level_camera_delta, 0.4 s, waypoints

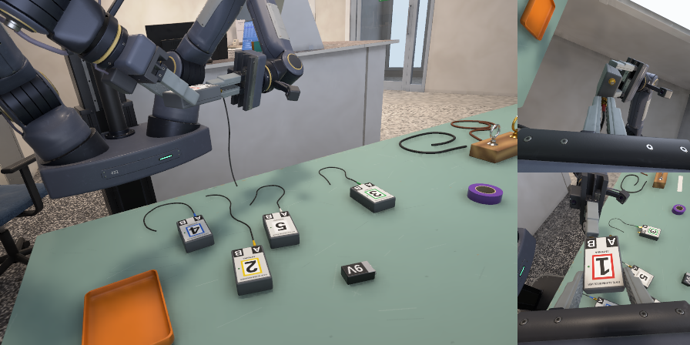R -141 84 539, 49 67 56, 75 0 -66, 54. L -94 90 617, -66 0 -75, 22 -96 -19, 7. Camera 362, -4 40 92, 100 9 0

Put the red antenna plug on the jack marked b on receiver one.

R501500501500500500490 L499501500426500416493
